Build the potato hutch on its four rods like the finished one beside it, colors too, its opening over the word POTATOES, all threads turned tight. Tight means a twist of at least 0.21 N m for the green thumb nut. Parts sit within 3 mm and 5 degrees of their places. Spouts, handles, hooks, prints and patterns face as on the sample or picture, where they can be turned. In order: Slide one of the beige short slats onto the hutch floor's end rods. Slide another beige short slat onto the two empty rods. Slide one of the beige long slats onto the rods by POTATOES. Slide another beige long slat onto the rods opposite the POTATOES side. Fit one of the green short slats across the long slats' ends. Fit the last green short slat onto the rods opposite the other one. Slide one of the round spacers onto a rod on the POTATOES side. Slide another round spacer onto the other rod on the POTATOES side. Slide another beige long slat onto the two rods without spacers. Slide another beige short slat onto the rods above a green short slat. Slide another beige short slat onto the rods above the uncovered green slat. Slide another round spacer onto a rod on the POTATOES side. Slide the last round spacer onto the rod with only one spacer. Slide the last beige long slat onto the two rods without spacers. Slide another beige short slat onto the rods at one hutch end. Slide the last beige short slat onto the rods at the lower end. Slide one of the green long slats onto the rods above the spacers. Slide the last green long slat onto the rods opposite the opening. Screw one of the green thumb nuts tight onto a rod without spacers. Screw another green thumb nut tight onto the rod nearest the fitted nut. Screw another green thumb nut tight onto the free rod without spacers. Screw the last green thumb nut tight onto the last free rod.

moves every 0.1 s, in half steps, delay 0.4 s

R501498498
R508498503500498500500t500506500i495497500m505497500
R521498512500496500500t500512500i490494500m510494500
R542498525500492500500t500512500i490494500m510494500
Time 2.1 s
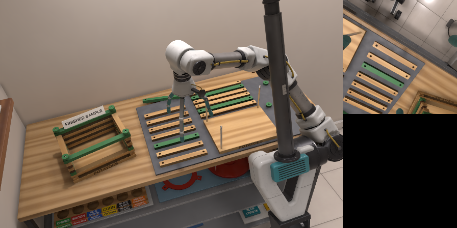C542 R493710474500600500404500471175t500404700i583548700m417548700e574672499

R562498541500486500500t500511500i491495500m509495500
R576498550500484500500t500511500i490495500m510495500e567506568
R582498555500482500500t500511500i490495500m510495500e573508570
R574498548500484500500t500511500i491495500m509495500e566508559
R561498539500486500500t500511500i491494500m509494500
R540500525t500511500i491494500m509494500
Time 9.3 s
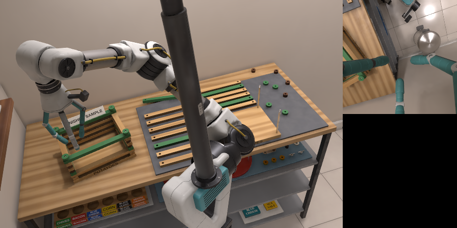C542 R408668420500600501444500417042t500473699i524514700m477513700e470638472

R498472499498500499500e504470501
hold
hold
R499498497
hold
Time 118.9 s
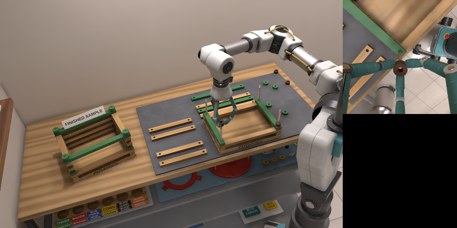C542 R527737497500600500547500411018t500485699i513508700m486509699e593680553

R501574498
R501584498
R499582497
R499570497
R501552496500500500500
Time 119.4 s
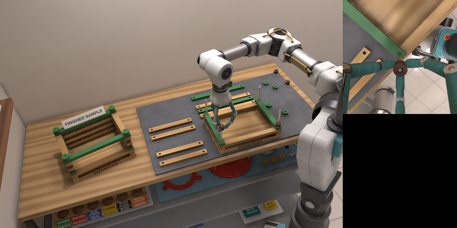C542 R527744497501600500547500412018t500485699i513508700m486509699e593683553

R501530496
hold
hold
hold
hold
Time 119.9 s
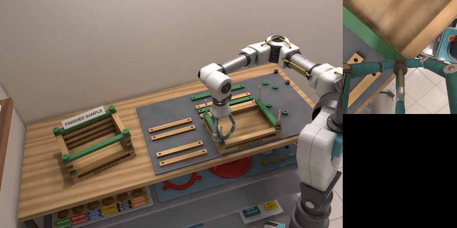C542 R527760497501600500547500412018t500485699i513508700m486509699e593692554

Rt500504499i493496497m506497498
Rt500501500i500500501m500500501
R499496497t500499500i501500500m499501500
Rt500498500i501501500m499501500
Rt500498499i501501499m498501499
R501498498t500497500i502501500m498501500
Rt500492500i507504500m493504500
Rm494503501
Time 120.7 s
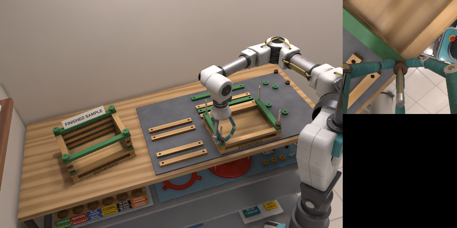C542 R527762497501600500547500412021t500484699i515509700m485509700e594693554

Rt500494500
hold
R499488496
R499468496
R499436497
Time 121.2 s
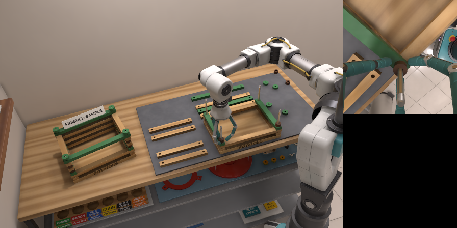C542 R527762497501600500547500412035t500476699i520512700m479513699e594693554

R501402498
R502380507500502500500
R505374523
R510400555500504500500e540448512
R515444590500506500500
